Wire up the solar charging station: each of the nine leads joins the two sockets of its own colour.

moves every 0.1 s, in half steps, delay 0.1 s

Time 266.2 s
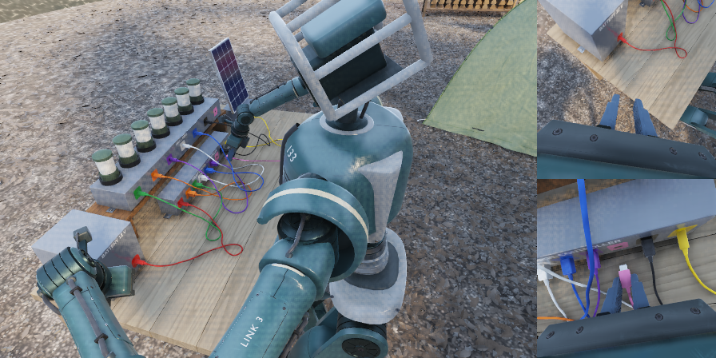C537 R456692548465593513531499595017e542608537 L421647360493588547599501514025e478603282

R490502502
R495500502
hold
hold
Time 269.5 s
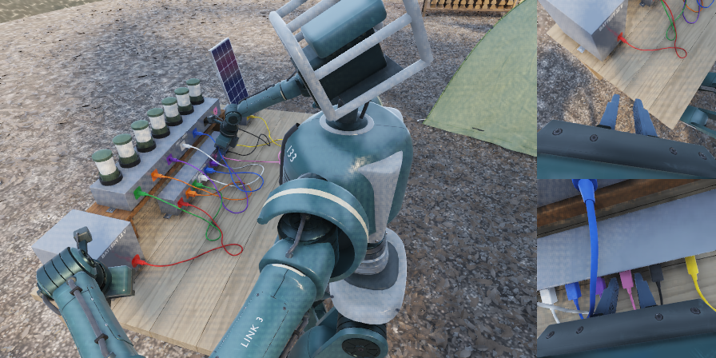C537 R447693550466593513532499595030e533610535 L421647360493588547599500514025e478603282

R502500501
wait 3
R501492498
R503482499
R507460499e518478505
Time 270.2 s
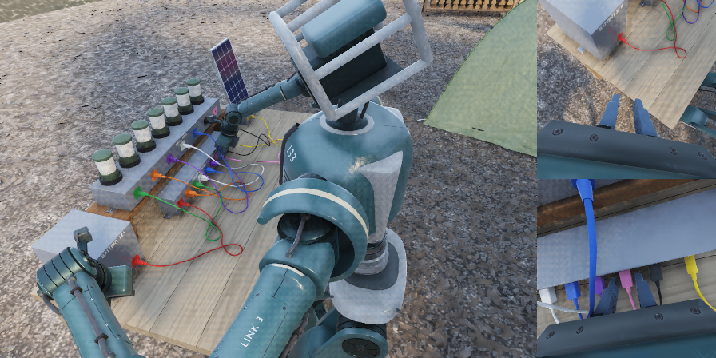C537 R447692550466593513532499595030e534609536 L421647360493588547599500513025e478603282

R513440497
R514422494
R516416495
R516412495500498500500
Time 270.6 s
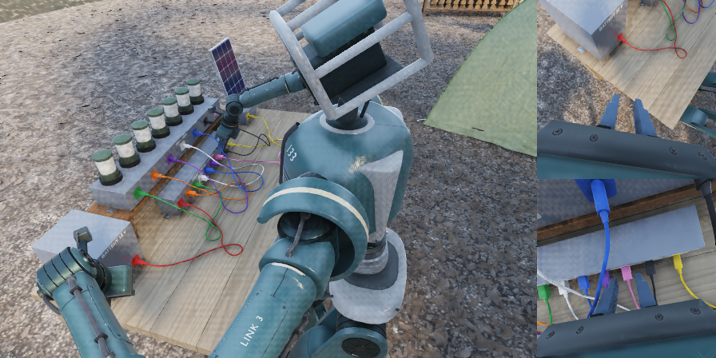C537 R449679549466593513532499595030e540604537 L421647360493588547599500513025e478602282

R521416495500494500500
R526434493500482500500
R534456495500468500500
R546486494500450500500
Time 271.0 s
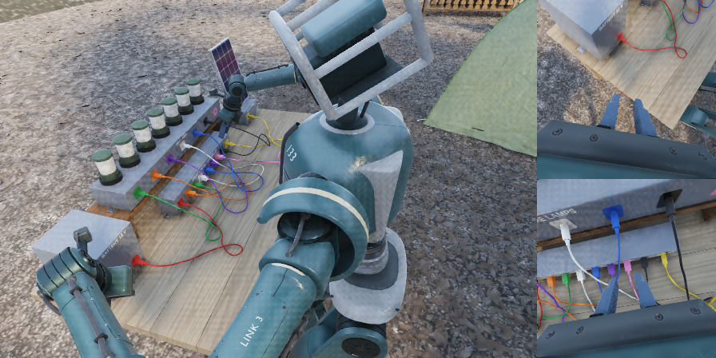C537 R454663548465593510524498597030e549601537 L421647360493588547599500513025e478602282

R553506493500436500500
R561522491500424500500
R563526492499420502500
R566528494499420502500
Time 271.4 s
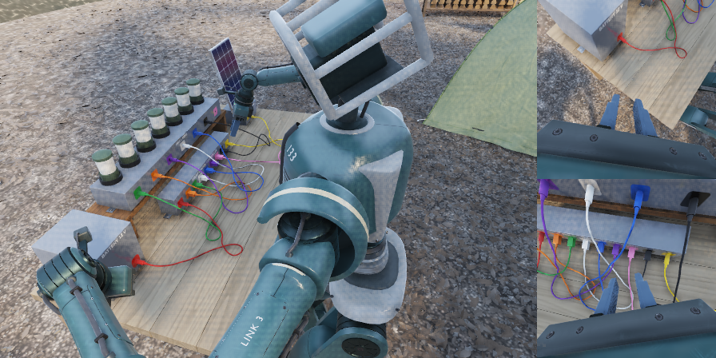C537 R466664546464593493477499597030e559602537 L421647360493588547599500513025e478602282

R566528494502418501500
R569528493502418501500
R569528493500418500500
R570528495500418500500
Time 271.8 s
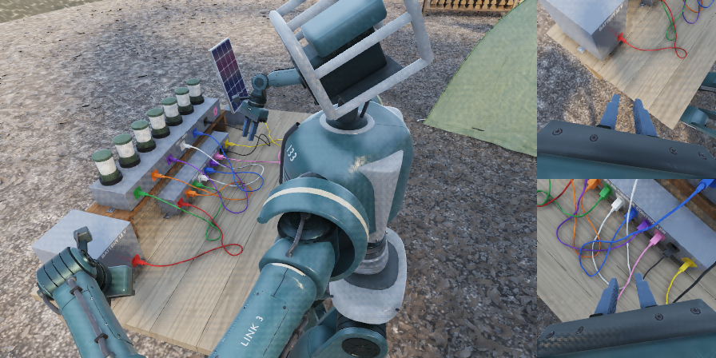C537 R480670545474593474428499569030e564603536 L421647360493588547599500514025e478602282

R570528495500418500500
R571528498502418501500
R571530498502420501500
R566536498500428500500
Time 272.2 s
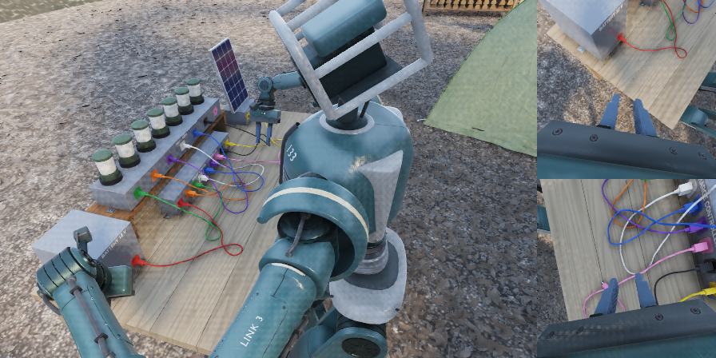C537 R494676544492593464402499518030e565604536 L421647360493588547599500514025e478602282

R558542501500436500500
R545546500501452498500
R533544501501466498500
R520532501500480500500
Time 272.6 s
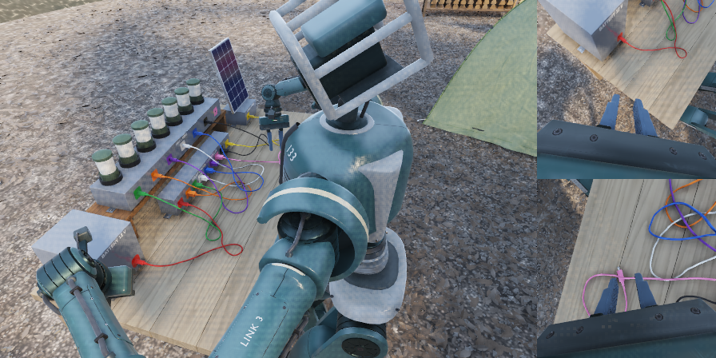C537 R506685544509593463403500477030e564605536 L421647360493588547599500514025e478602282

R509518500
R503508499502498501500
hold
hold
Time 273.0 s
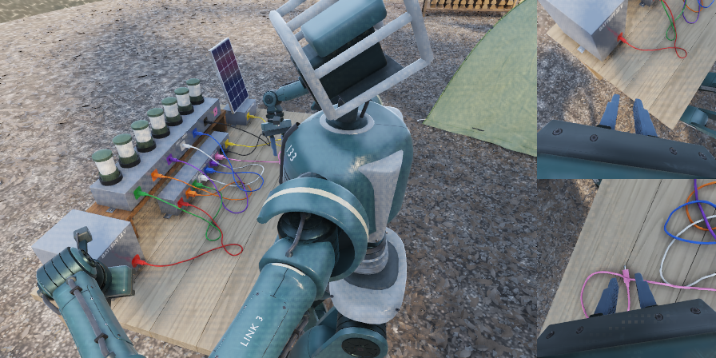C537 R508688544511593465404500471030e564605536 L421647360493588547599500514025e478602282

hold
R498508508500504500492
R498520517499508497500
R498534521499510497500
R497542519501510498500
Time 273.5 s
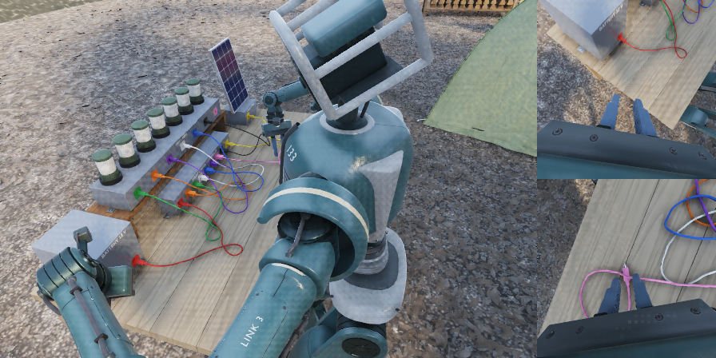C537 R508691546510593464403501474022e561606536 L421647360493588547599500513025e478602282

R499542511
R500538504
R500526496
R502512487
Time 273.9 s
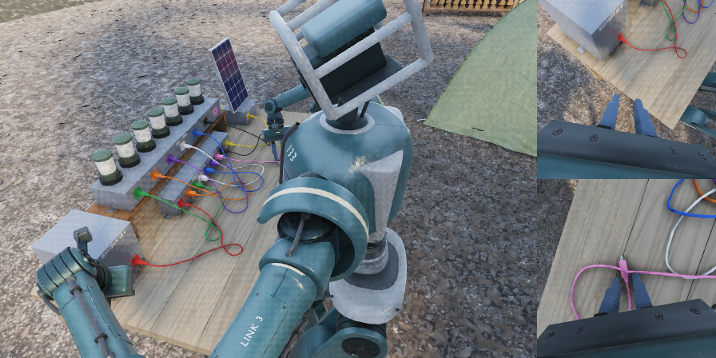C537 R507699548510593464403501478022e557609537 L421647360493588547599500513025e478602282

R505504482
R506504479
R505506482
R504508488498500499478
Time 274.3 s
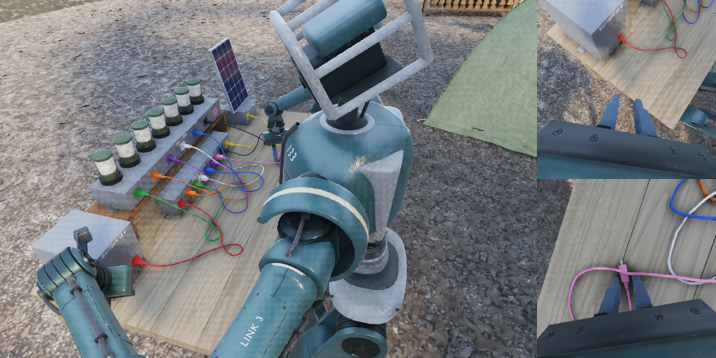C537 R508700545509593465403501478022e559608537 L421647360493588547599500513025e478602282

hold
hold
hold
hold
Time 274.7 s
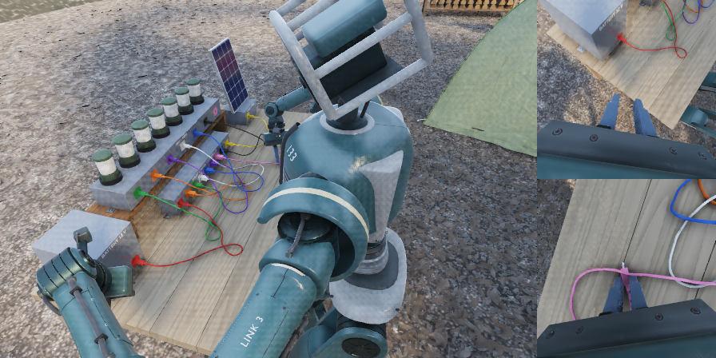C537 R508700545509593465402501478012e559608536 L421647360493588547599500513025e478602282

hold
R502506496
R501504498
R499502506
R496498516
R494492529
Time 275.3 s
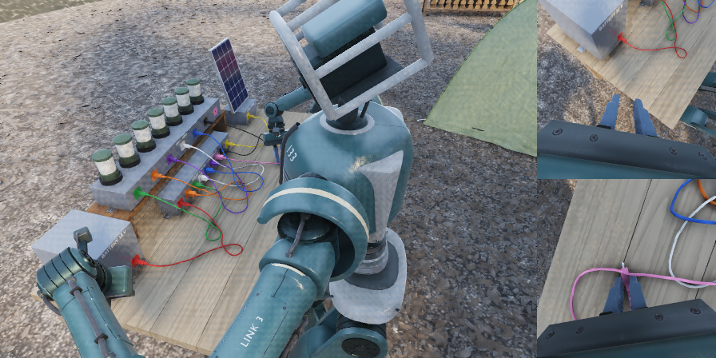C537 R508700546510593464403501478012e559608537 L421647360493588547599500514025e478602282

R491484536
R488472532502506501500
R486460522502512501500
R484448510500530500500
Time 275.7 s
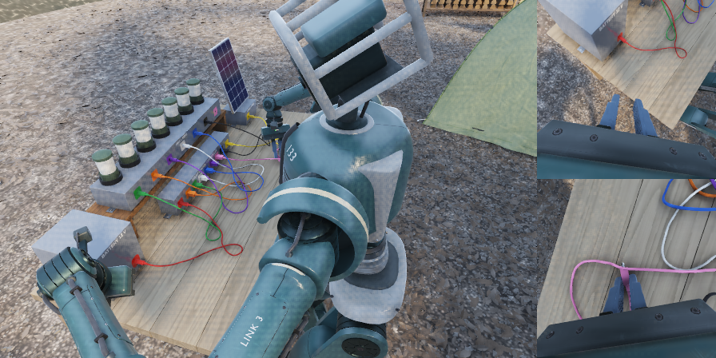C537 R506694552508593464402501482012e558608537 L421647360493588547599500514025e478602282

R477440497499548502500
R472438488497564501500
R468440484497574501500
R467448481498578499500
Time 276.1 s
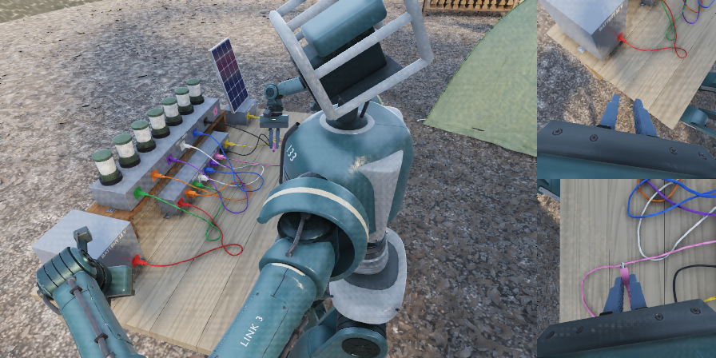C537 R500682550491593464403500524012e566604536 L421647360493588547599500513025e478602282

R468454479498580499500
R470462480498580499500
R472468481498580499500
R473470482498580499500
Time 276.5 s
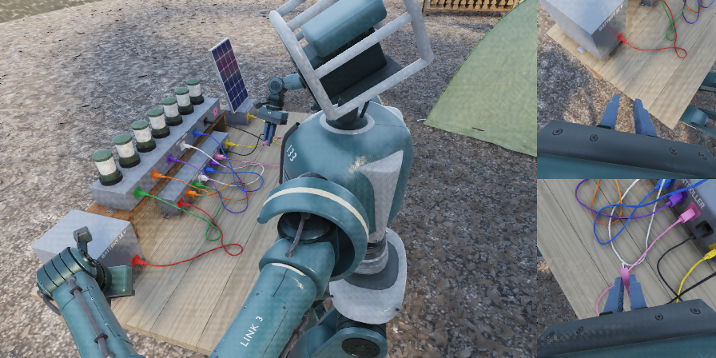C537 R493674546473593474431500573012e575601533 L421647360493588547599500513025e478602282

R477472484498578499500e533496488
R480474485500570500500e526500493
R482478486500558500500
R487484491497542501500
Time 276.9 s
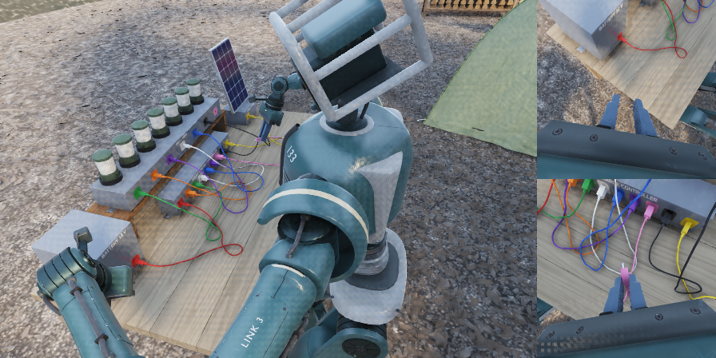C537 R489668543464593491474499597012e580600531 L421646360493588547599501514025e478603282

R494494495497528501500
R496496498498514499500
hold
R500500500
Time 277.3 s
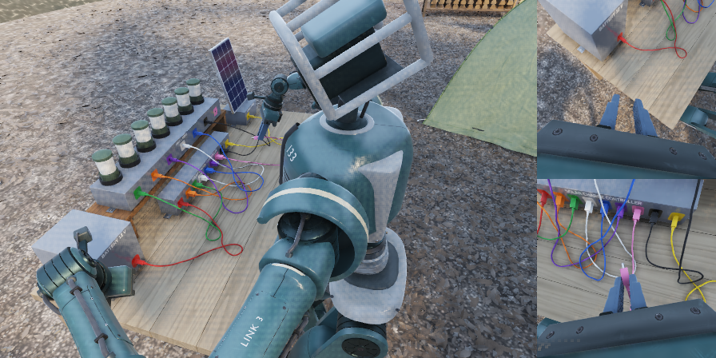C537 R488667542463593495487501599012e580600531 L421647360493588547599500513025e478603282

R500502500500500500500
hold
R501500498
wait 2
B500497500
B500492500
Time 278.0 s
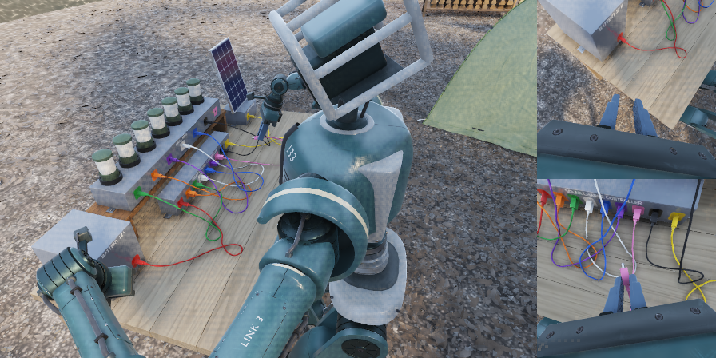C537 R488667542463593495487500599012e580600531 L421647360493588547599500513025e478603283

B500485500
B500479500
B500474501
B499470501
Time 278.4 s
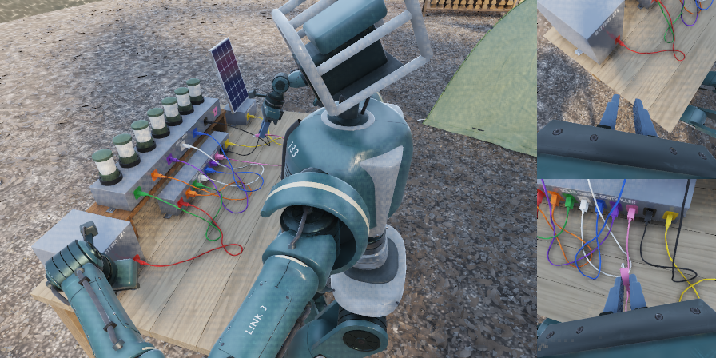C537 R490667549463593495487500599012e583600539 L423647367493588547599500514025e480603290

B499467501
B499464500
B500463500
B500463501
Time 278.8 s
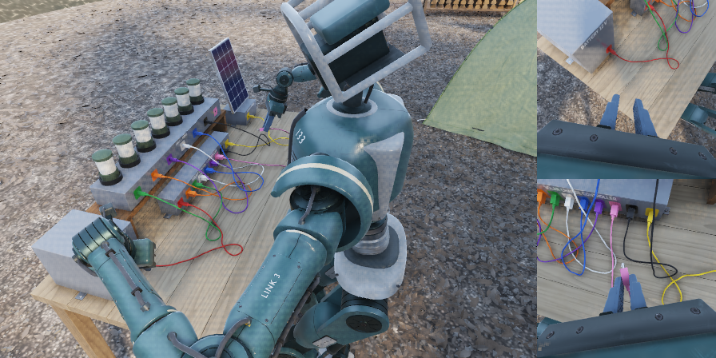C537 R494667562463593495487500599012e587600553 L427647380493588547599500514025e485603304

B500464501
B500466501
B500469500
B499473500
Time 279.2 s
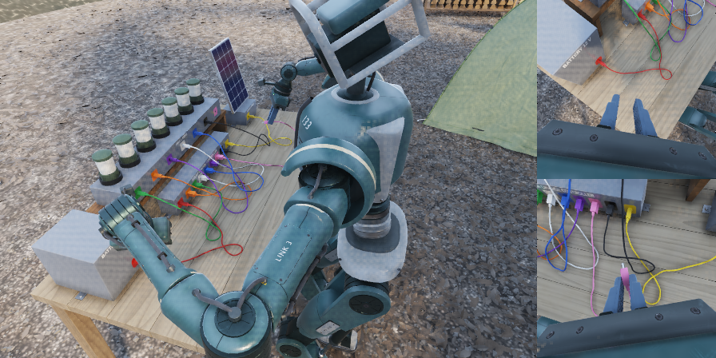C537 R499667576463593494486501599012e591600566 L432647394493588547599501514025e490603317

B499478500
B500484501
B500490500
hold
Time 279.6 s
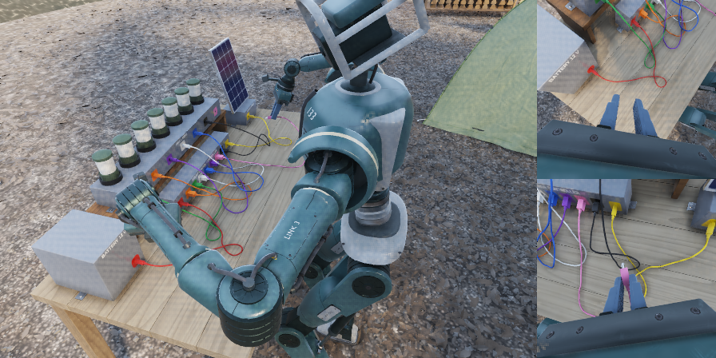C537 R501667584463593494486501599012e593600573 L435646402493588546599501514025e492603324

hold
hold
hold
hold
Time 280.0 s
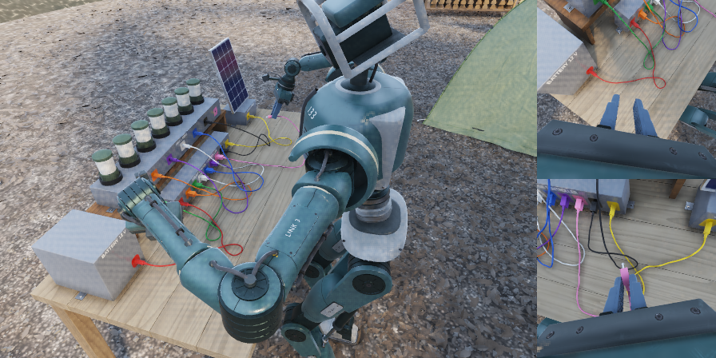C537 R501667584463593495487500599012e594600573 L435647402493588547599500514025e492603324

hold
hold
R490500502500504500500
R476498508500508500500
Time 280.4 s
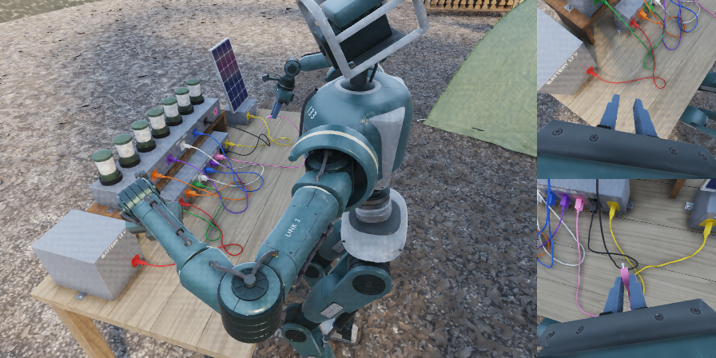C537 R501667584463593495487501599012e593600574 L435647402493588547599500514025e492603324

R452496516500516500500
R427496523501522498500
R408496527501530498500
R396494532503534499500
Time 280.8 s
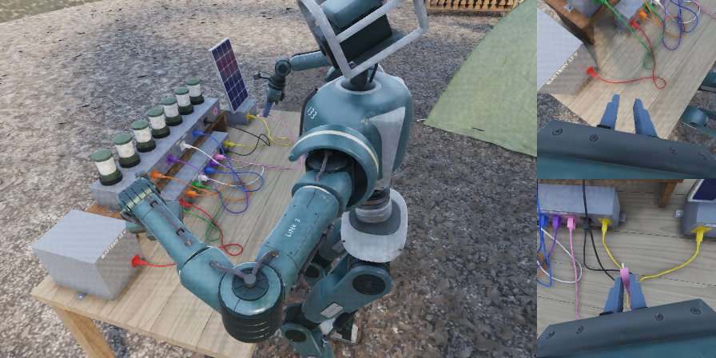C537 R487666589463593500502500600012e580603578 L435647402493588547599500514025e492603324

R393494533503536499500
R393496533503534499500
R399500531503528499500e394510500
R408506527502520501500
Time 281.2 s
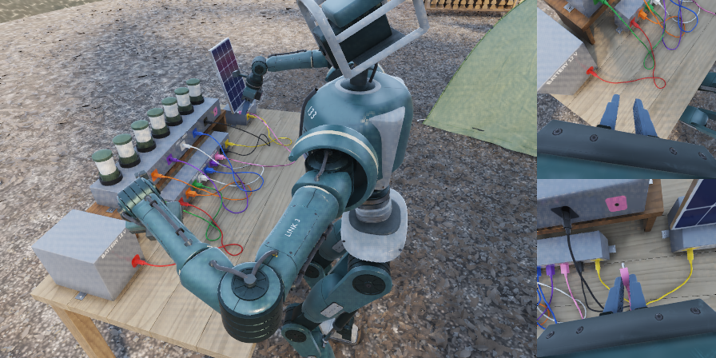C537 R465666595466593510526499597012e558606579 L435647402493588546599501514025e492603324

R426508522502512501500
R444512516500506500500
R464508513
R476504508
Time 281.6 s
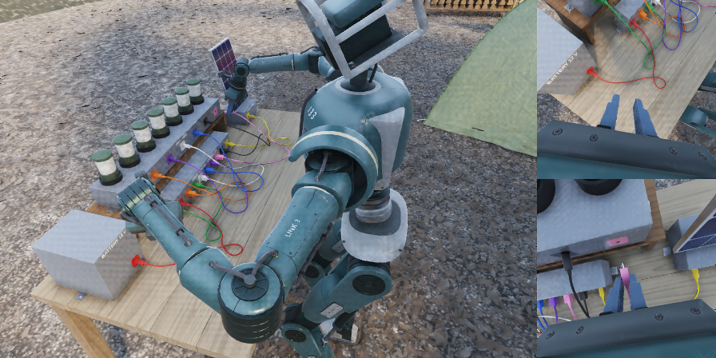C537 R453668599466593512531499595012e544608577 L435647402493588547599500514025e492603324

R487500504
R490500502
R495500502
hold
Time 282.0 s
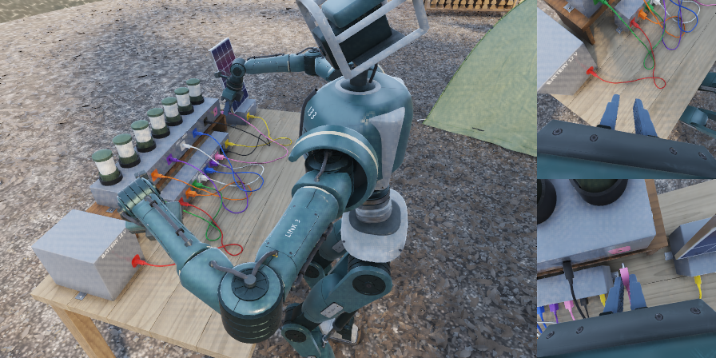C537 R450668600466593512531499595012e542609576 L435647402493588547599500514025e492603324

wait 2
R496500503500502500500
R491500504
R484498505
R478498507
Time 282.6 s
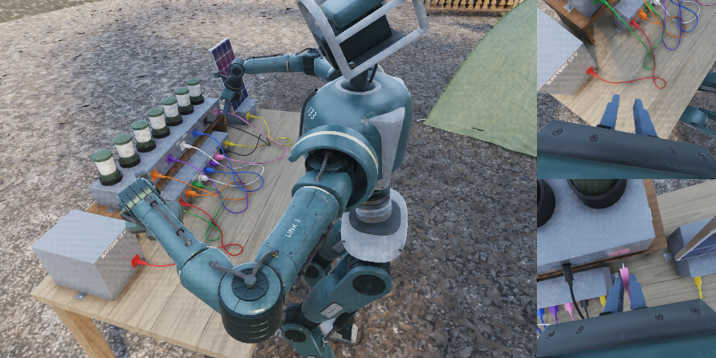C537 R449668600466593513532499595012e540609576 L435647402493588547599500514025e492603324

R478500509
R476500508501500503500
R476500508503500504500
R472500510502502505500
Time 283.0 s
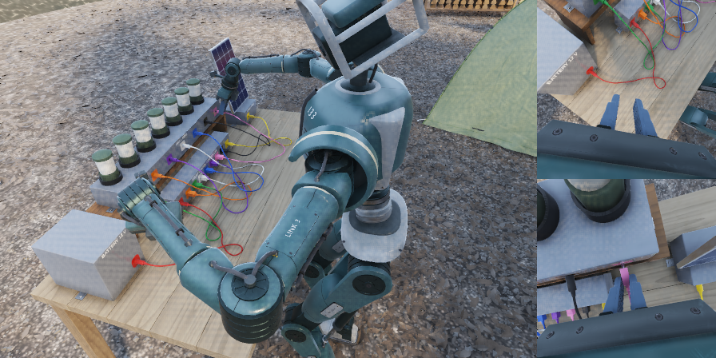C537 R445668601466593512532499595012e535609574 L435647402493588547599501514025e492603324

R471500512503502508500
R471500512
R477500510
hold
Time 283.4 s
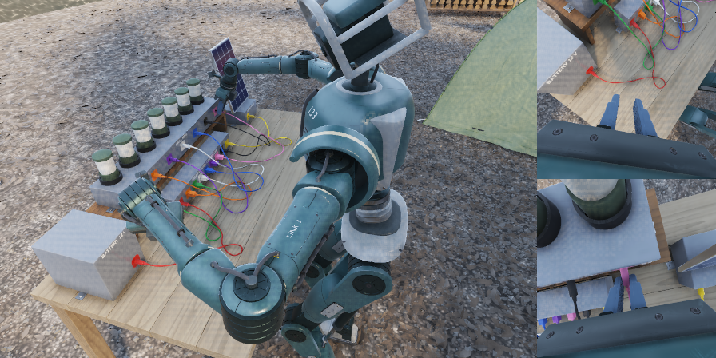C537 R444668602466593512532499595012e533610573 L435646402493588547599501514025e492603324

hold
hold
R485500508504500506500
R493500505503500504500
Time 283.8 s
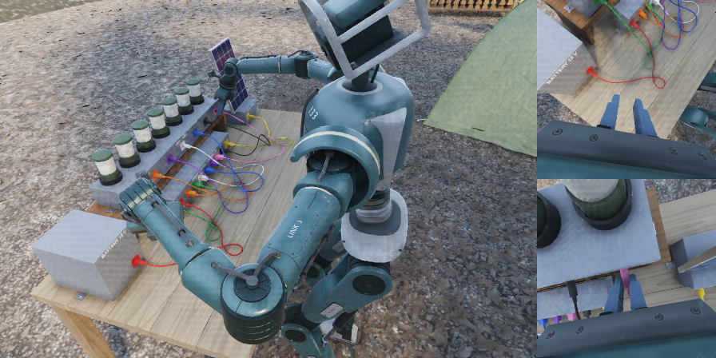C537 R443668602466593512532499595012e533610573 L435646402493588547599501514025e492603324

R499500502
R504500500502502501500
R505498498
R505498498500500500500
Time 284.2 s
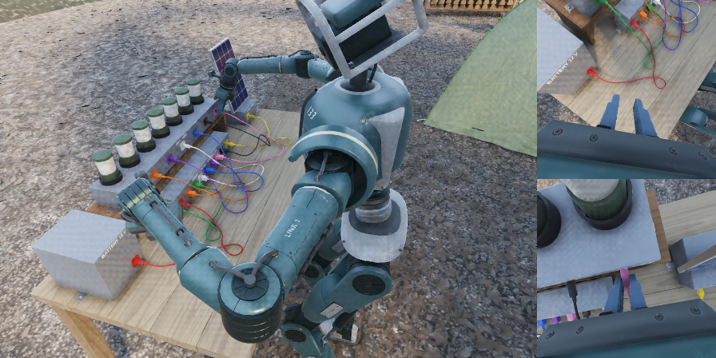C537 R443668602466593514532498595012e534610574 L435647402493588547599500514025e492603324

hold
hold
R497498501
R492500503
R495500502
